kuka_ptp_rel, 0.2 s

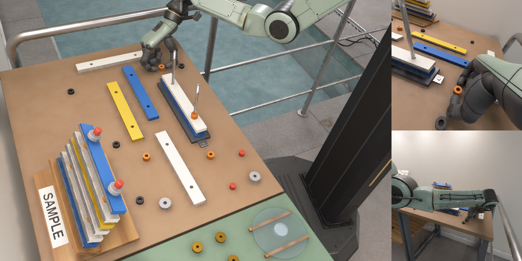R joints 44 28 63 42 -87 -52, 578 -263 -2, -9 36 -93, 97 25 0, 14, tips 23 32 128, 23 79 130, 8 52 89, -13 48 80. Torso joints 684. Base. Camera 733 692 812, -20 -63 -75, -98 20 9

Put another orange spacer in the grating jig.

GRIP(8.2)
SET_thumb({thumb_x 0.1, thumb_y 1.0, thumb_z 0.0})
SET_index({index_x 0.0, index_y -2.9, index_z -0.7})
